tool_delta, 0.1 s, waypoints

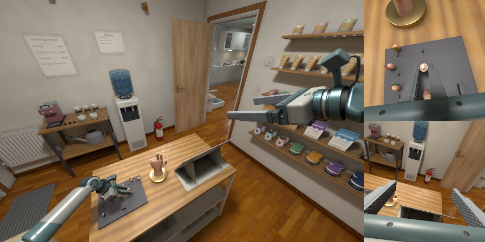R 211 170 368, -46 41 79, 83 -12 54, 128. L -343 800 441, 46 83 32, 51 5 -86, 17. Base. Camera 840, 0 52 86, 100 0 0

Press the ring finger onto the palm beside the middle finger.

R500500500500500500500 L534494475499500500483 B500500500
